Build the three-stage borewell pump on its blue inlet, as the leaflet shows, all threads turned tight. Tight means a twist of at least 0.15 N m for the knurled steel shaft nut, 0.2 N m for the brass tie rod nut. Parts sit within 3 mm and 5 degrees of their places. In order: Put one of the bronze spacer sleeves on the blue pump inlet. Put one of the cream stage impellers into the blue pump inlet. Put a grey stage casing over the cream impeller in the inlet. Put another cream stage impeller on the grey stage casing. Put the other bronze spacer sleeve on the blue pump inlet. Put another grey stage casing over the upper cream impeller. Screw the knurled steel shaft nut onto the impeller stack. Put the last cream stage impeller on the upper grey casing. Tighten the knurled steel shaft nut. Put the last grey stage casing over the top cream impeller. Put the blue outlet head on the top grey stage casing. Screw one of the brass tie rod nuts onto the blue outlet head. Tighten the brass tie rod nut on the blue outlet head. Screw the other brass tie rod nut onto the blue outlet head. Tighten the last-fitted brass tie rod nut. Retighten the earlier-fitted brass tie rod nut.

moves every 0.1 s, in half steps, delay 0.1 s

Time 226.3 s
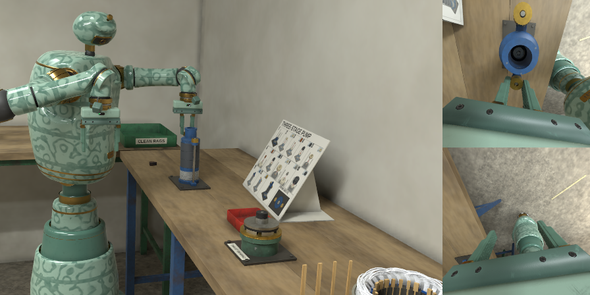C512 R414595638501600500406501466086e348561618 L471599754500600500400500510025e463547826

L498498499500610500500
L498498499498612499500
L498498499498612499500
L498498499500610500500
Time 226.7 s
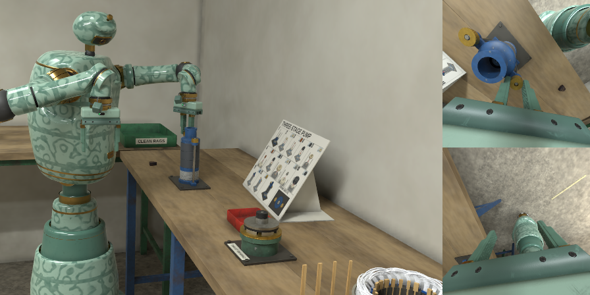C512 R414595638501600500406501466086e348561618 L471599754499600499433500574025e463543826

L497498501501610498500
L497498501499610497500
L497498501498612499500
L497498501498612499500
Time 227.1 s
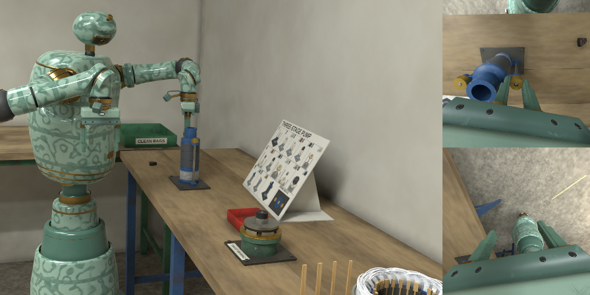C512 R414595637501600500406501466086e348561618 L471599754499600500509500600025e462538826

L497498501498610499500
L497498501500610500500
L497498501500610500500
L497498501500612500500
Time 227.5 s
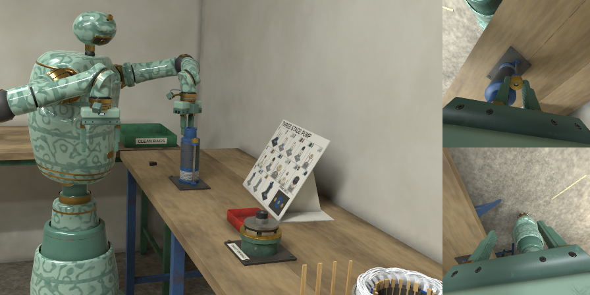C512 R414595637501600500406501466086e348561618 L471599753499600500580500560025e461535825

L497498501500610500500
L497498501500610500500
L497498501498610499500
L497498501498612499500
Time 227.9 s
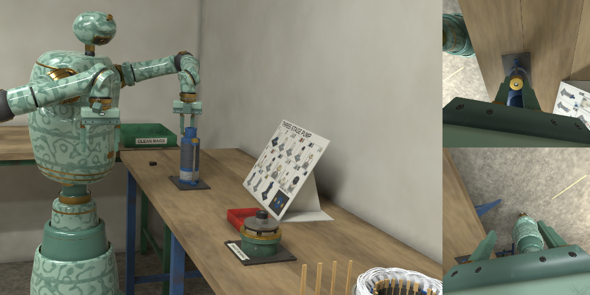C512 R414595638501600500406501466086e348561618 L471600753499600500598501481025e461532825

L497498501500612500500
L499496502501610498500
L499496502501610498500
L499496502501612498500
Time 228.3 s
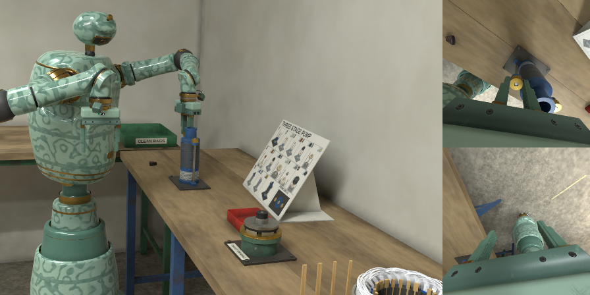C512 R414595637501600500406501466086e348561618 L471600753499600500552500414025e460530824

L499496502498612499500
L499496502498610499500
L499496502498610499500
L500496500499604497510
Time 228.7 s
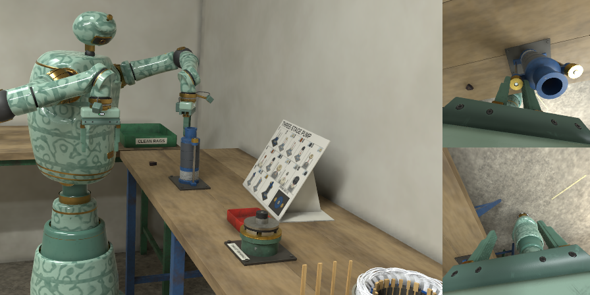C512 R414595637501600500406501466086e348561618 L471600754499600500471500404025e460528824

L500496500499564497505
L497498501500524500500
hold
L500500500500492500500
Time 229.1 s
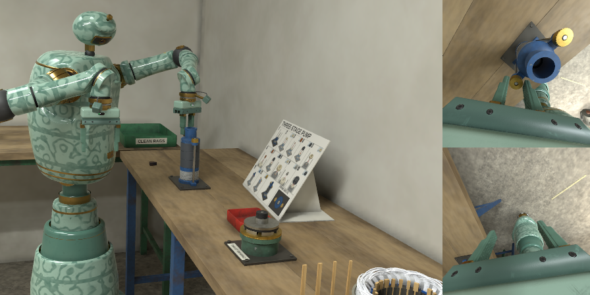C512 R414595638501600500406501466086e348561618 L471599754500600500436500423030e459528824

L500498500500452500500
L500498500500410500500
L499500502500392500500
L499500502500390500500
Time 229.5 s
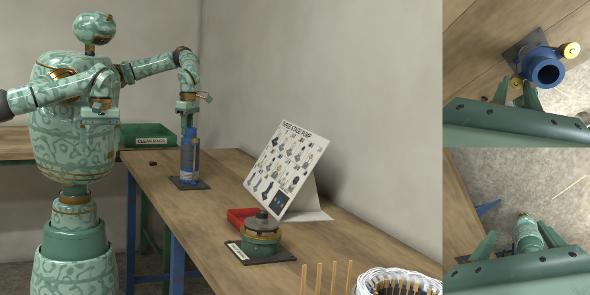C512 R414595638501600500406501466086e348561618 L471599754500600500476500403030e460529824

L498500499499390502500
L498500499499390502500
L500500500502388501500
L500498500502390501500
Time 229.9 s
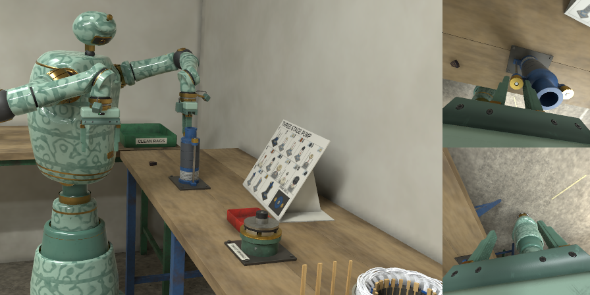C512 R414595638501600500406501466086e348561618 L471599754499600500556500417030e460531824

L498498499500390500500
L499500502500390500500
L499500502500388500500
L500500500500388500500
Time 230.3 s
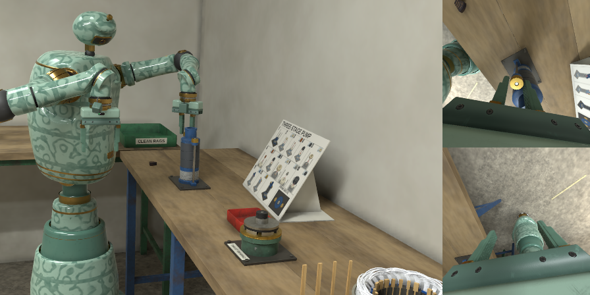C512 R414595638501600500406501466086e348561618 L471599754499600500599501485030e461533825

L498500499500390500500
L500498500500390500500
L499498502500390500500
L499500502500390500500
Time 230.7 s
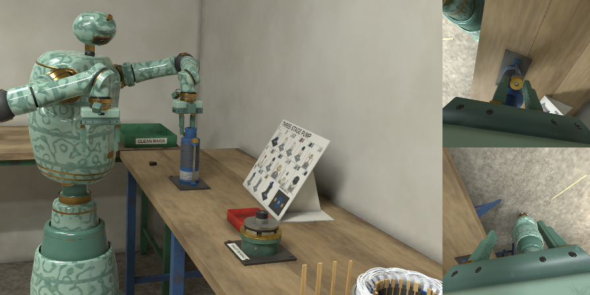C512 R414595638501600500406501466086e348561618 L471599754499600500577501564030e462536825

L498500499500388500500
L498500499502388501500
L500500500501390503500
L500498500500390500500
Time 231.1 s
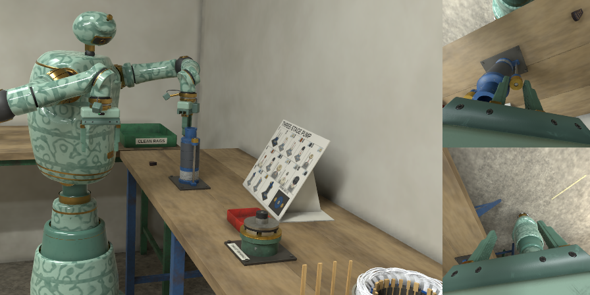C512 R414595638501600500406501466086e348561618 L471599754499600500504500600030e462540826

L499500502500390500500
L497500501500388500500
L499500502500388500500
L500498500500390500500
